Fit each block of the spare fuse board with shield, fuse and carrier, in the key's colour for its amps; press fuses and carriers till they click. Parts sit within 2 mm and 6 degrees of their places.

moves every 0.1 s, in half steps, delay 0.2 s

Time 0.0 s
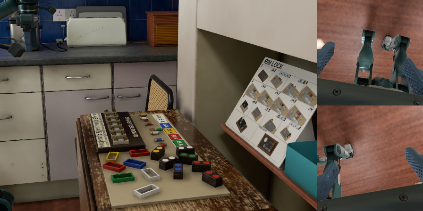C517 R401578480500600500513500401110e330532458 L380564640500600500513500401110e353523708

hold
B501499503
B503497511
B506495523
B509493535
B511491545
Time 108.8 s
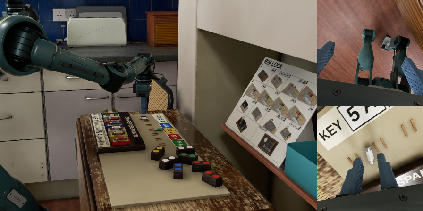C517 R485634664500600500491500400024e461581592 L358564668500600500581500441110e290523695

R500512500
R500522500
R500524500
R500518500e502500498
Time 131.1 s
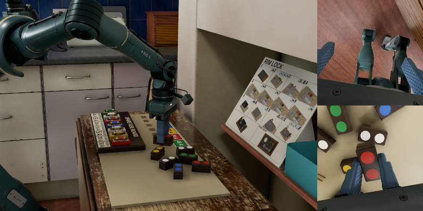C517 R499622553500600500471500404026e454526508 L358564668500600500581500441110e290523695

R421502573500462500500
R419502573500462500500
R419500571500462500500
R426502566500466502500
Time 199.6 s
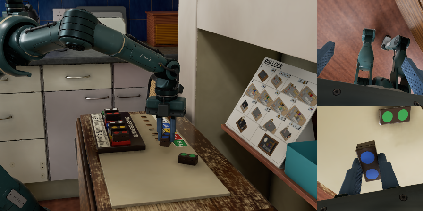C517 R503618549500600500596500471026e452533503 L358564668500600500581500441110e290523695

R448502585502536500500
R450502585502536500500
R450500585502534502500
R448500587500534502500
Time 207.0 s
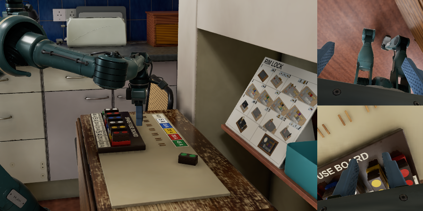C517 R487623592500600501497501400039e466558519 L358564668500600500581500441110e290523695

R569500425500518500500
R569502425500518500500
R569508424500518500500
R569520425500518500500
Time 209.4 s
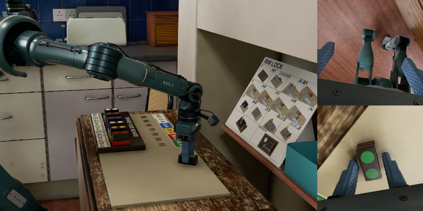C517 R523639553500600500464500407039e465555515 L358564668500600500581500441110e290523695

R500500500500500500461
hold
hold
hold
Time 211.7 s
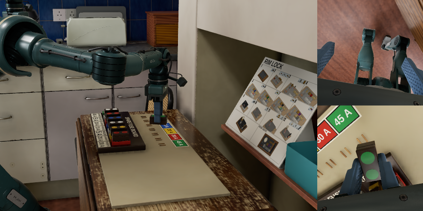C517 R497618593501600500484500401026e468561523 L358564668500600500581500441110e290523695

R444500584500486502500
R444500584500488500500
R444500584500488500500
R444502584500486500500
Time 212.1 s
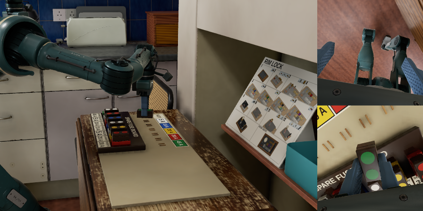C517 R485618611500600500494500400026e472570537 L358564668500600500581500441110e290523695

R444502584500486500500
R444500586502488500500e498522584
R444500586502488500500e496514586
R446500584500488500500
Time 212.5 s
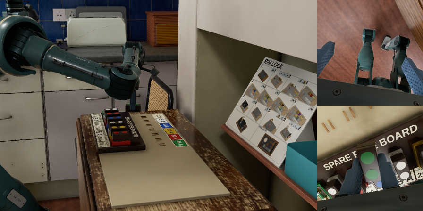C517 R473618629500600500504500400026e472577555 L358564668500600500581500441110e290523695

R444500584500486500500
R444500584502486500500e486494587
R444500584502488500500e484486583
R446502580502488500500
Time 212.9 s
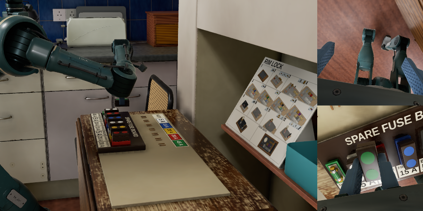C517 R461618647500600500514500401026e469579574 L358564668500600500581500441110e290523695

R449506575500488500500
R463514556500492500500
R476520537502494500500
R488528519
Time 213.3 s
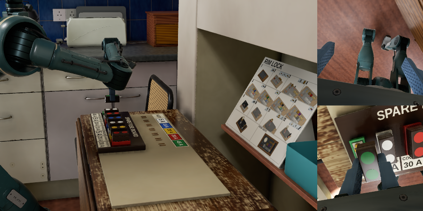C517 R451619663500600500521500402026e464578589 L358564668500600500581500441110e290523695

R495530505
R502524500
R502514498
R500506498
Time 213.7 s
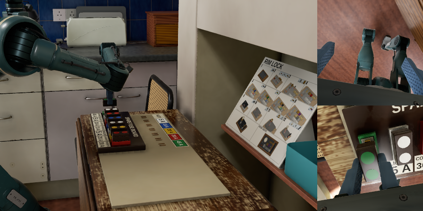C517 R449625665500600501523501403026e462580591 L358564668500600500581500441110e290523695

hold
R500500500
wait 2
R500506500498500500500
R500512502
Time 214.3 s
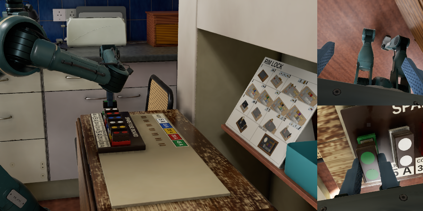C517 R449626665500600501523501403026e462581591 L358564668500600500581500441110e290523695

R500512502
R500508500
R500510500
R500512500
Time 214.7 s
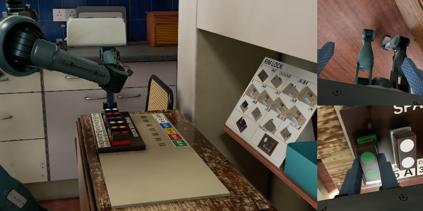C517 R449628665500600500523500403026e462582591 L358564668500600500581500441110e290523695

R500508500
hold
hold
R500506500
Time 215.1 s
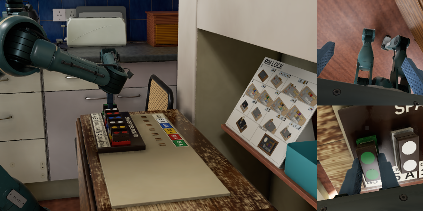C517 R449630665500600500523500403026e461582591 L358564668500600500581500441110e290523695

R502512500
R500520500
R500530500
R500542500
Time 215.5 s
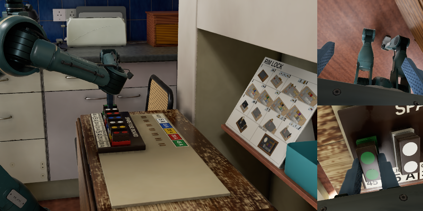C517 R449630665500600501523501403026e461583591 L358564667500600500581500441110e290523695

R500552498
R500554498
R500550500
R500536500
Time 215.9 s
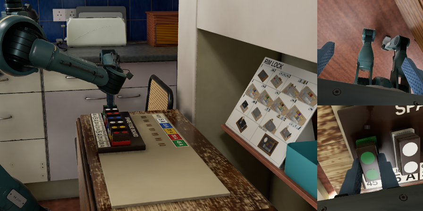C517 R449631665500600501523501403026e461583591 L357564667500600500581500441110e290523695

R500522500
R500512500
R500502500e504492498
R500498500
R500494500
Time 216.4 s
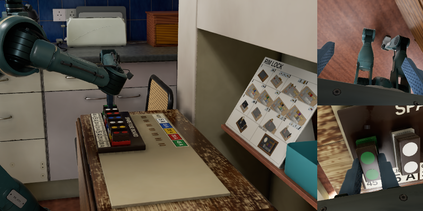C517 R449631665500600500523500403026e461583591 L358564667500600500581500441110e290523695

hold
hold
R500496500
R500500500500500500510
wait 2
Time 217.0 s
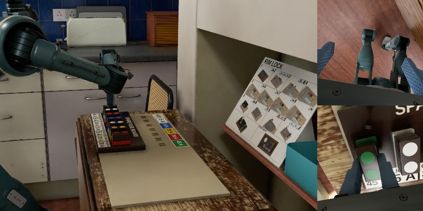C517 R449631665500600500523500403026e462582590 L358564668500600500581500441110e290523695

hold
hold
hold
R500490500
R498476500
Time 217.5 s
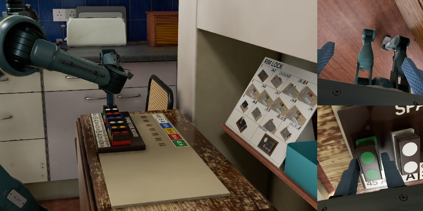C517 R449630665500600500523501403036e462582591 L358564668500600500581500441110e290523695

R494454499
R486440496
R467430492e509466509
R449428488e515448510
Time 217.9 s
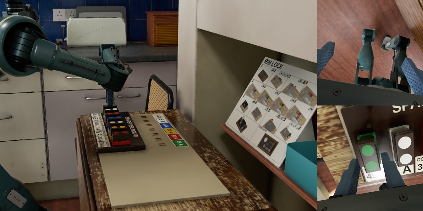C517 R448622665500600501523501403036e462579591 L358564668500600500581500441110e290523695

R449430488e517436510
R459436491e513436512
R476452495e507452509
R492470497e506466503
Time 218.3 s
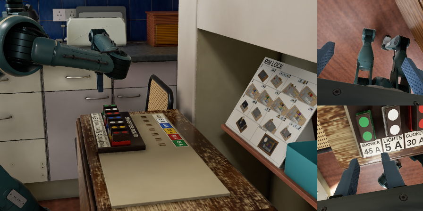C517 R438607662500600501523501403036e466567593 L358564668500600500581500441110e290523695

hold
R500496500
hold
hold
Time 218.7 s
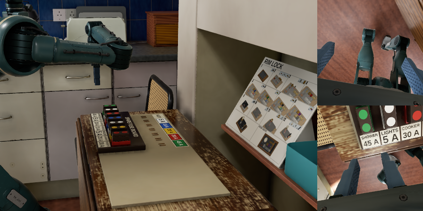C517 R437603662500600500523500403036e466562594 L358564668500600500581500441110e290523695

hold
hold
hold
hold
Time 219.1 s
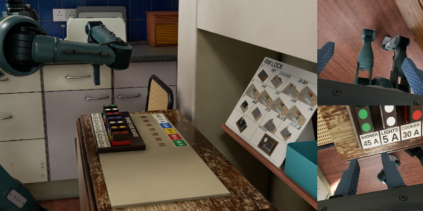C517 R437603662500600500523500403036e466562594 L358564668500600500581500441110e290523695

hold
hold
hold
hold
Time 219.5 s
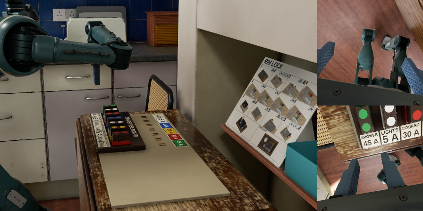C517 R437603662500600500523500403036e466562594 L358564668500600500581500441110e290523695

done
